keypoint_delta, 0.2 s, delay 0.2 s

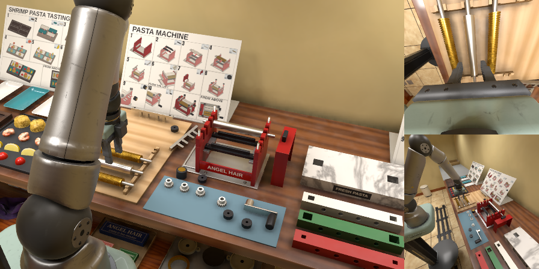R -240 702 869, 0 100 0, 35 0 94, 42. Base. Camera 777, 1 59 81, 100 -2 0

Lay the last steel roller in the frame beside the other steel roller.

R461518512500501499498501500 B500500500
